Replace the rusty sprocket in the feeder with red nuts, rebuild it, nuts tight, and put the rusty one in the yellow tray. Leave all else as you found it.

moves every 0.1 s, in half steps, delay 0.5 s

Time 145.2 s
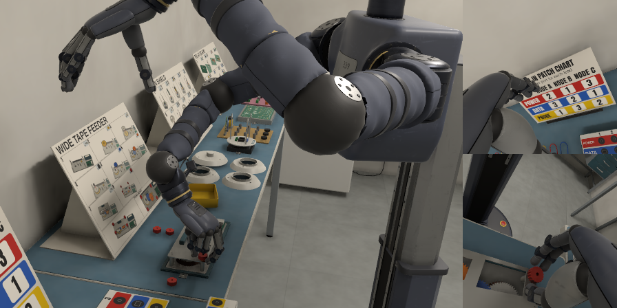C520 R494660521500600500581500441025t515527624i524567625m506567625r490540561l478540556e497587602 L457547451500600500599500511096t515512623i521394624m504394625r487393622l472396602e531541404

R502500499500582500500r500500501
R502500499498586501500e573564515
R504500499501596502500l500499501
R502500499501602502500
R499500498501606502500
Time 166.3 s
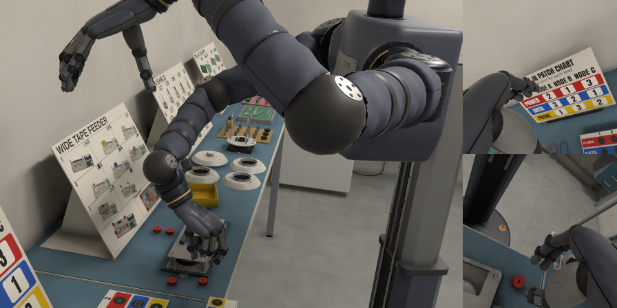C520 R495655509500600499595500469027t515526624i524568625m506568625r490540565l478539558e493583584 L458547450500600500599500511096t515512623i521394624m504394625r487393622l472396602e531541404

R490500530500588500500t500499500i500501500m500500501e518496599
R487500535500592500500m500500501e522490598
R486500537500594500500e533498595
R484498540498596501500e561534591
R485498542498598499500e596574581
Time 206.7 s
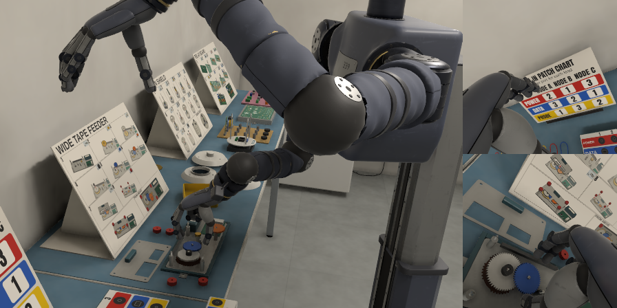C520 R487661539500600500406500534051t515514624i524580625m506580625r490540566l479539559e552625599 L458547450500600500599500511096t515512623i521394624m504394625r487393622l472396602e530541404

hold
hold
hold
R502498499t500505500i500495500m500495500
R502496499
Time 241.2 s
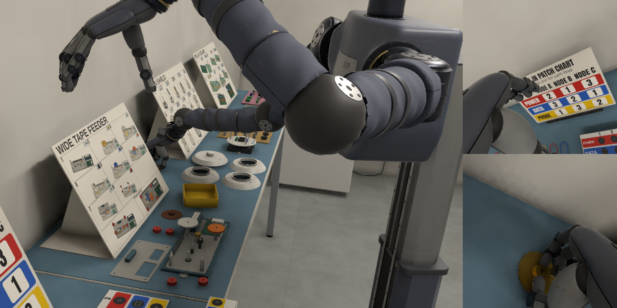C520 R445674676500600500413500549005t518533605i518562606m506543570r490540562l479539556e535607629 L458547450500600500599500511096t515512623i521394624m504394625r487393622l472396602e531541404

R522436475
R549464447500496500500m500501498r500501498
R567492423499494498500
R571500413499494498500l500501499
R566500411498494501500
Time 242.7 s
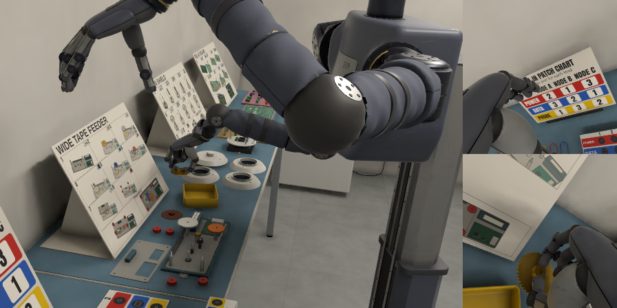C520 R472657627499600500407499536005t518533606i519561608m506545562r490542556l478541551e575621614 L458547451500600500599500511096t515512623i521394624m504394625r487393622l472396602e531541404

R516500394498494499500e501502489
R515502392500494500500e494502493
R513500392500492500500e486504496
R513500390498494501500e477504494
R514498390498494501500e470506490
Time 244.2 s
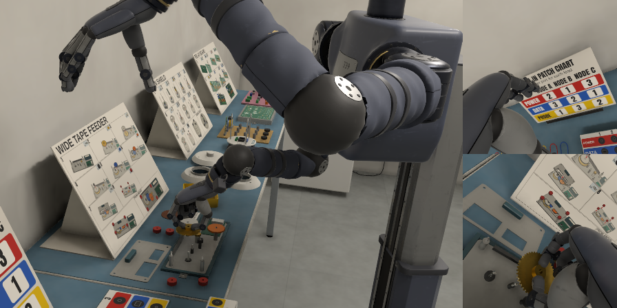C520 R485658538500600500402500520005t518533606i519561608m506545562r490542556l478541551e559627595 L458547450500600500599500511096t515512623i521394624m504394625r487393622l472396602e531541404

hold
R498500501
R498500501500498500500
hold
hold
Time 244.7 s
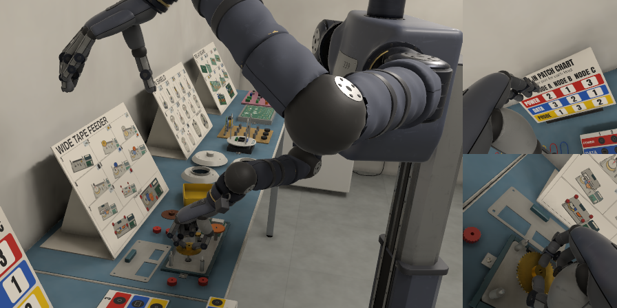C520 R486664531500600500402500518005t518533606i519561608m506545562r490542556l478541551e557627593 L458547451500600500599500511096t515512623i521394624m504394625r487393622l472396602e531541404

R500502500
R500506500
R500512500
R500516500
R501518502
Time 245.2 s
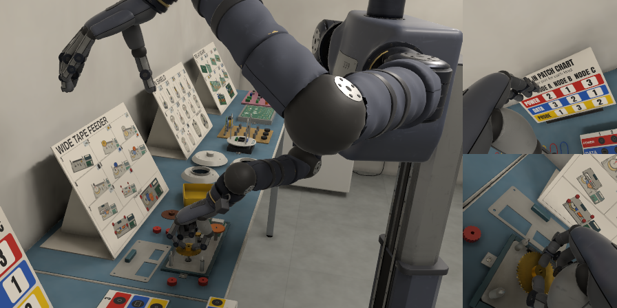C520 R486665531500600500402500517005t518533606i519561608m506545562r490542556l478541551e557627593 L458547450500600500599500511096t515512623i521394624m504394625r487393622l472396602e531541404

R500518500
R500518500
R500516500
R500510500
hold
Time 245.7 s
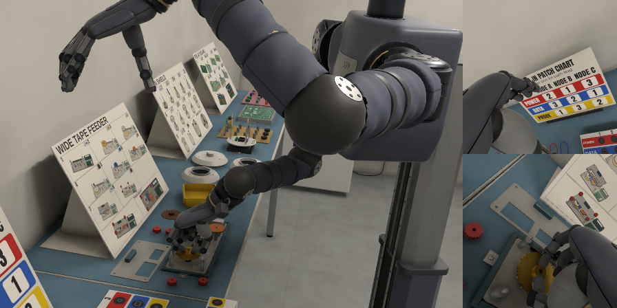C520 R486668531500600500401500517005t518533606i519561608m506545562r490542556l478541551e557627593 L458547450500600500599500511096t515512623i521394624m504394625r487393622l472396602e531541404

hold
Rt501504498i500495498
R500500500t500499500i500499500
R501498502t500498500i500501500
R500496500t500497501i500503500
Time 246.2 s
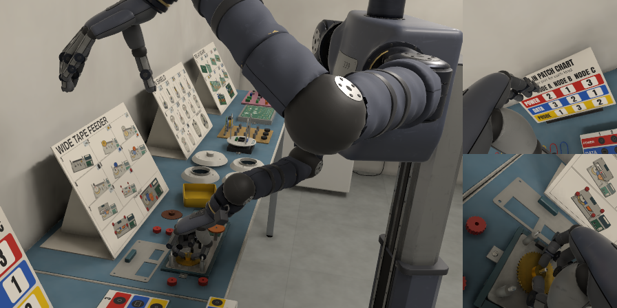C520 R486671531500600500401500517005t518533606i519561608m506545562r490542556l478541551e558627593 L458547451500600500599500511096t515512623i521394624m504394625r487393622l472396602e531541404

R500488500t500496500i500504500
R500474500t499493501i499508500m500499503r500499502l500499502
R501456502t497485501i498515501m500499506r501497503l501498505
R500444508t497487503i497514503r500499506l500499504e479496512
R496450543t498490502m500500506r500499504e480492545
R490466582m500500506r500500503l500500502e497486571
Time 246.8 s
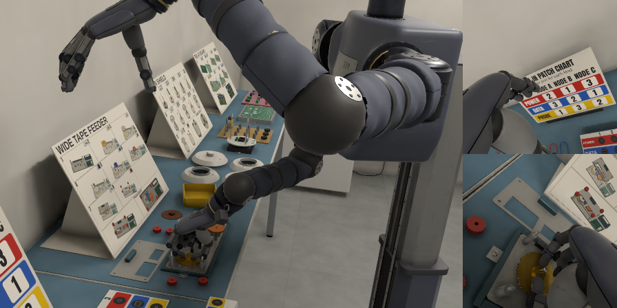C520 R486671531500600500402500517009t518531607i518563608m506545562r490542556l478541551e558627593 L458547450500600500599500511096t515512623i521394624m504394625r487393622l472396602e531541404

R490484603m500499505r500500502e511482584
R490496603t500499500r500500502l501500502e516476585
R491506584r500500502l501500502
R494512558m500500501r500500502
R497516532r500500502l500500502
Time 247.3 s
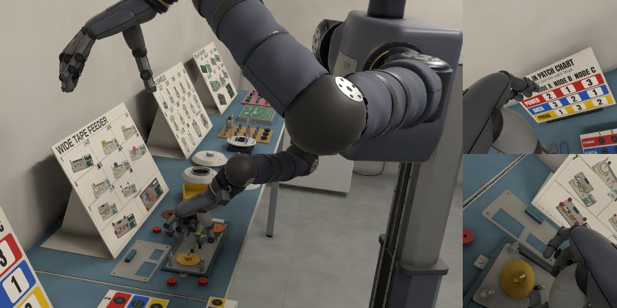C520 R485659537500600500401500517032t515515609i515580611m506544570r490540561l478540555e555625602 L458547450500600500599500511096t515512623i521394624m504394625r487393622l472396602e531541404

R498520513r500500502
R499520504
R501518502
R500510500
hold
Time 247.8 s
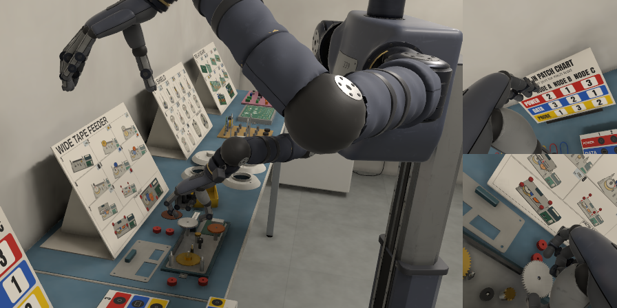C520 R483659560500600500401500517033t515513609i515580611m506543574r490540564l479539558e559620618 L458547451500600500599500511096t515512623i521394624m504394625r487393622l472396602e531541404

hold
Rt501504497i501496497
R502500499t501505497
Rt501505497i501496497
Rt500502499i500502500
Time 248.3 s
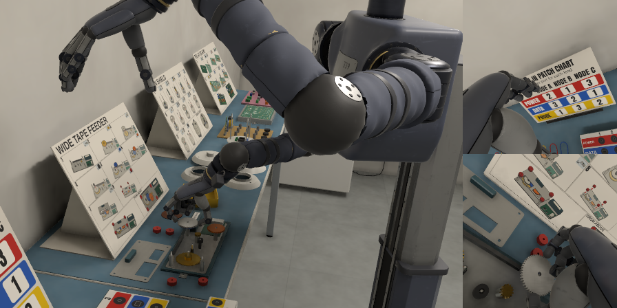C520 R482663561500600500401500517034t515513609i515580611m506543574r490540566l478539559e560620618 L458547450500600500599500511096t515512623i521394624m504394625r487393622l472396602e531541404

Rt500502500i500499500m500500499r500500499
Rt500503500i500496500m500500497r500500497l501500498
hold
Rt501504499i501495498m500500497r500500497l501501497
Rt501506499i501495498m500500497r500500497
Rm500500497l500500498
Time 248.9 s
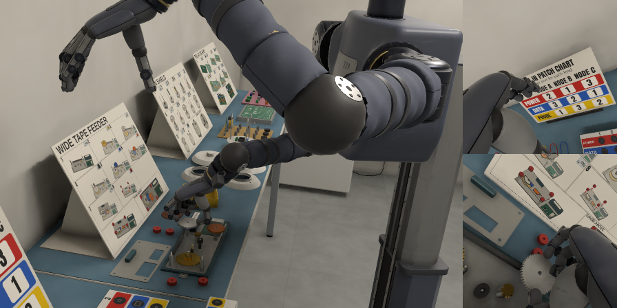C520 R483663560500600500401500517028t516518606i516578608m506543574r490540566l478539559e560620618 L458547451500600500599500511096t515512623i521394624m504394625r487393622l472396602e531541404

R500500500t500506499m500500497r500500497l500500498
R500494500m500500497l500500498
R500486500
R499480498m500500497r500501497l500501498
R500480494
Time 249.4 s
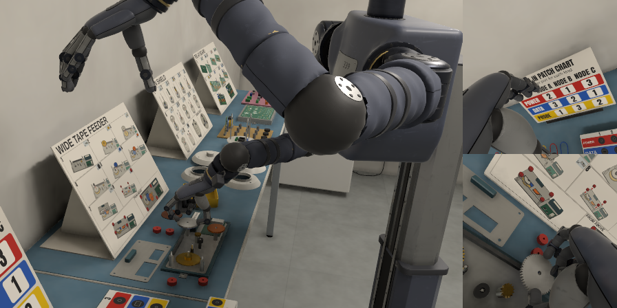C520 R483663561500600500401500517027t516518607i516577608m506544569r490540561l479540556e560620618 L458547451500600500599500511096t515512623i521394624m504394625r487393622l472396602e531541404

R502482479500498500500
R504484457500496500500m500501498r500501499l500501498
R507490436500496500500
R509498421500494500500e480518443
R509500414500494500500m500501499r499501499e479516440
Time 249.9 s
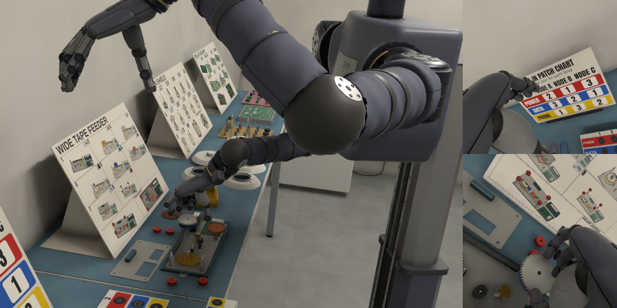C520 R483660560500600500402500517027t516518607i516577608m506544565r490541558l478541553e560620618 L458547451500600500599500511096t515512623i521394624m504394625r487393622l472396602e531541404

R509502414500494500500e482514437
R507514429
R507528450499496498500
R503532474498496501500
R500528494498496501500
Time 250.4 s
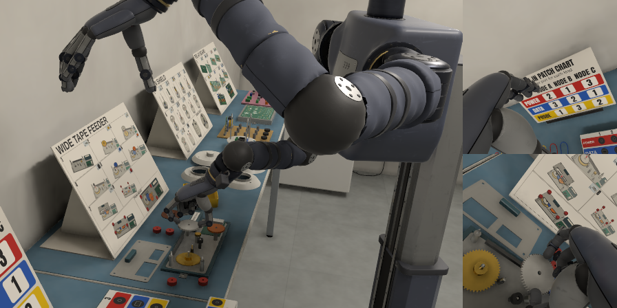C520 R485658542500600500401500513028t516518607i516577608m506545563r490542557l478542551e555624605 L458547450500600500599500511096t515512623i521394624m504394625r487393622l472396602e531541404

R501516502
hold
R500500500
hold
hold
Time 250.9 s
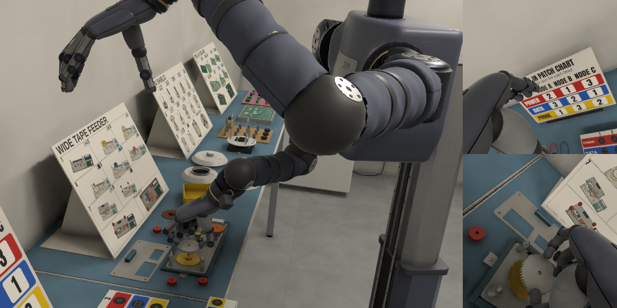C520 R486664530500600500400500509028t516518607i516577608m506545563r490542556l478542551e555626596 L458547450500600500599500511096t515512623i521394624m504394625r487393622l472396602e531541404

R500502500
R501506502
R501512502
R501516502
R500516500
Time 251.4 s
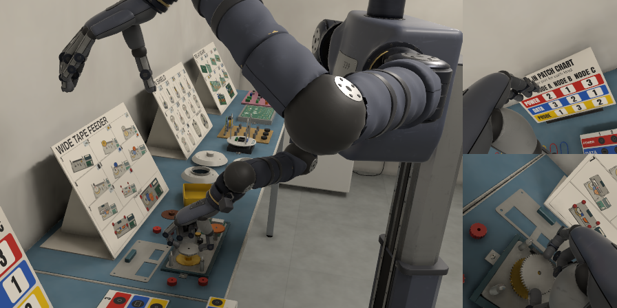C520 R486665531500600500400500509028t516518607i516577608m506545563r490542556l478542551e555626597 L458547450500600500599500511096t515512623i521394624m504394625r487393622l472396602e531541404

R500516500
hold
hold
Rt500504499i500496499r500501500
R500500500t500501500i500499500r500501500
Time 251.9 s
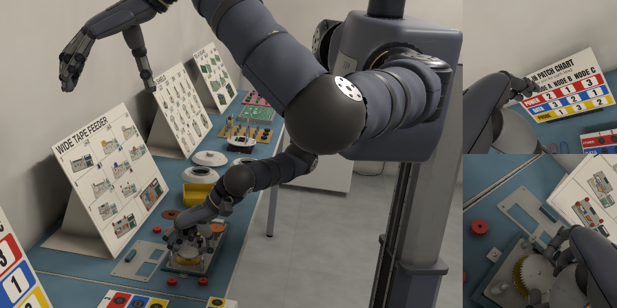C520 R486668531500600500400500509028t516518607i516577608m506545563r490542556l478542551e555626597 L458547450500600500599500511096t515512623i521394624m504394625r487393622l472396602e531541404

R500498500t500499500i500501500r500499500
R500496500t500498500i500502501r500499500
R500490500t499496502i499504503
R500482500t499496503i499503503m500499504r500499502l500499501
R500468500m500499506r500499506l501498505
R500454500l500499504e487498499
R500446500m500500506l501498504e485498498
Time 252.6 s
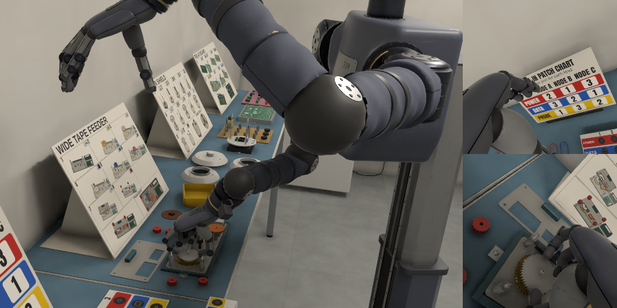C520 R486669531500600500400500509029t516517607i516578608m506545563r490542556l478542551e555626597 L458547450500600500599500511096t515512623i521394624m504394625r487393622l472396602e531541404

R500448500m500500505r500500502l501498503e486500494
R500468500m500499505r500500502l501499503e492500494
Rr500500502l500500503e497500497
Rr500500502
Rr500500502
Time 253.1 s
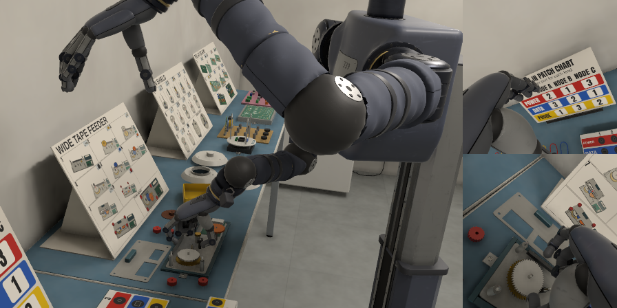C520 R486657531500600499400500509034t515513610i515581611m506544570r490541562l478540556e553626596 L458547450500600500599500511096t515512623i521394624m504394625r487393622l472396602e531541404

hold
Rt500498503i500503504m500500504
Rt503492510i502511512m499505523
Rt501483513i504519513m498529544
Rt500479510i506519509m500554545
Rt498483504i506510503m500553527
Rt500492501i505504501m502538508
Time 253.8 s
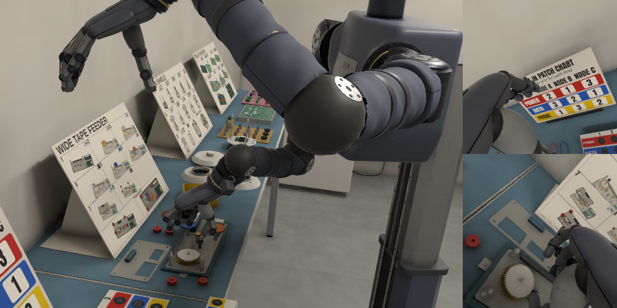C520 R486655531500600500400500509034t515513610i515581611m506543574r490541565l478539559e552626596 L458547450500600500599500511096t515512623i521394624m504394625r487393622l472396602e531541404

Rt499496499i503502499m501517500
hold
Rt499499500
R501500504500502500500t500507502i500498500m500496500
R506498515500504500500t500515502i500491500m500488500
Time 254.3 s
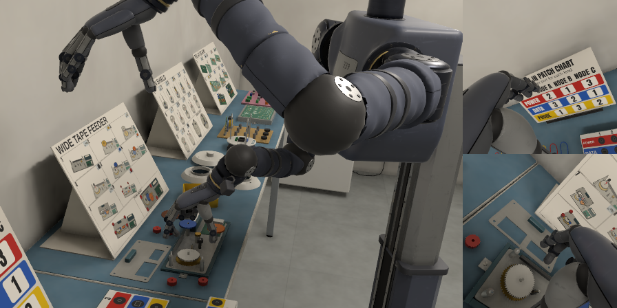C520 R486655531500600500400500509095t516490623i522604625m505595626r490541566l478539559e552626596 L458547450500600500599500511096t515512623i521394624m504394625r487393622l472396602e531541404

R513498530500506500500t500514501m500488500
R522500548500508500500t500511500m500488500
R527502559500508500500t500509499i501493499m500488500
R523514552500508500500t500511500i500490500m500488500
R516522535500506500500t500512500i500489500m500488500
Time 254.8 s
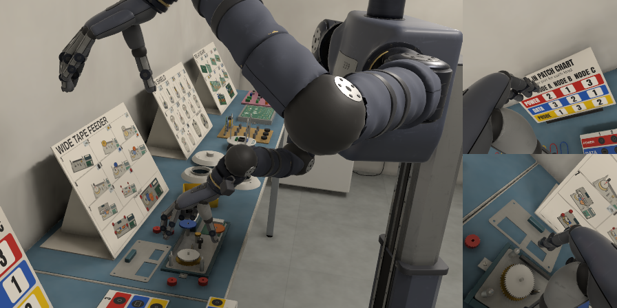C520 R486655531500600500400500510095t515491624i523599626m506604625r490541566l478539559e553626596 L458547450500600500599500511096t515512623i521394624m504394625r487393622l472396602e531541404

R509516516502504499500t500512500i500489500m500488500
R501506504t500510500i500489500m500488500
Rt500509500i500488500m500488500
Rt500509500i500488500m500495500
Rt500503500i500494500m500495500
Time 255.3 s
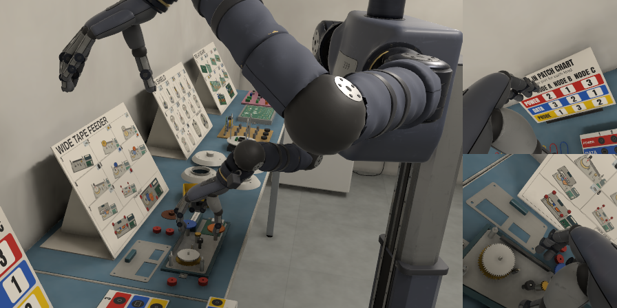C520 R492656544500600499401500517059t515511624i524585626m506584625r490541566l478539559e562624606 L458547451500600500599500511096t515512623i521394624m504394625r487393622l472396602e531541404

Rt500504500i500496500
Rt500503499i500497499m500497499
R500502500t500502500i500499500m500499500
R500506500t500501500
R501514502e498496509
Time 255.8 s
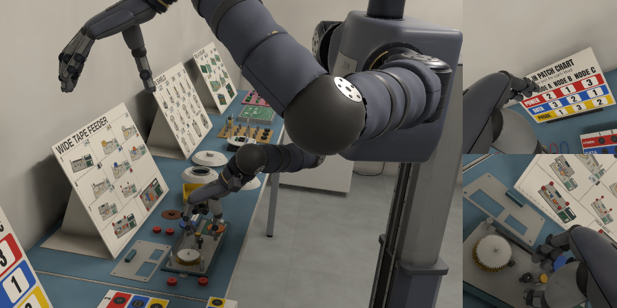C520 R492658545500600500402500518028t515525625i524568626m506568625r490541566l478539559e562624607 L458547450500600500599500511096t515512623i521394624m504394625r487393622l472396602e531541404

R501522502
R500524500
R500522500
R500512500
hold
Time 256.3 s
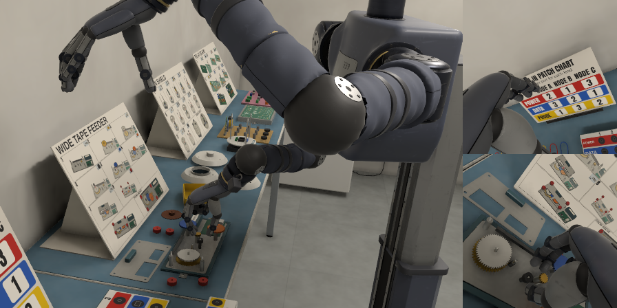C520 R492659545500600500402500518023t515528624i524565626m506566625r490541566l478539559e562624607 L458547450500600500599500511096t515512623i521394624m504394625r487393622l472396602e531541404

hold
Rt500504500i500494500m500496500
Rt500505500m500495500
R499500498t500505500i500493500m500495500
Rt500505500m500495500
